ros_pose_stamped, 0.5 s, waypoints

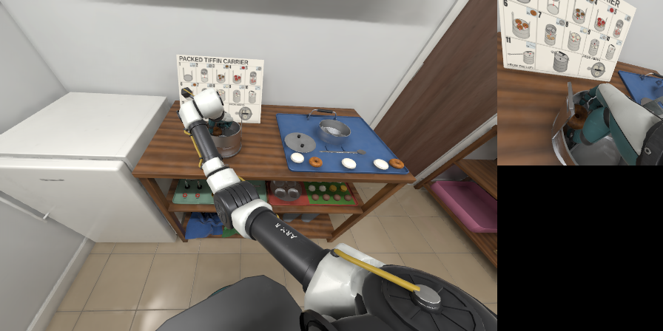R 728 -185 76, 20 17 -97, 64 -77 0, 37, tips 16 11 125, 15 83 125, 6 44 67, -10 42 59, -22 41 54. Base. Head -25 40. Camera 137 -38 507, 60 -32 -73, -42 -91 6
pose: {position: {x: 0.7275, y: -0.1846, z: 0.0757}, orientation: {x: -0.933, y: -0.334, z: -0.123, w: 0.046}}
gripper: {position: 0.0374}
thumb: {thumb_x: 0.0162, thumb_y: 0.0108, thumb_z: 0.1245}
index: {index_x: 0.0149, index_y: 0.0829, index_z: 0.1254}
middle: {middle_x: 0.0063, middle_y: 0.0435, middle_z: 0.0667}
ring: {ring_x: -0.0103, ring_y: 0.0416, ring_z: 0.0593}
little: {little_x: -0.0217, little_y: 0.0410, little_z: 0.0537}
base: {forward: 0.0000, left: 0.0000, turn_left: 0.000}
head: {pan: -0.439, tilt: 0.699}

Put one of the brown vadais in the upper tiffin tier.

pose: {position: {x: 0.7275, y: -0.1840, z: 0.1089}, orientation: {x: -0.933, y: -0.335, z: -0.124, w: 0.045}}
gripper: {position: 0.0430}
thumb: {thumb_x: 0.0151, thumb_y: 0.0069, thumb_z: 0.1245}
index: {index_x: 0.0148, index_y: 0.0850, index_z: 0.1254}
middle: {middle_x: 0.0063, middle_y: 0.0435, middle_z: 0.0697}
ring: {ring_x: -0.0103, ring_y: 0.0406, ring_z: 0.0618}
little: {little_x: -0.0212, little_y: 0.0395, little_z: 0.0557}
base: {forward: 0.0000, left: 0.0001, turn_left: 0.000}
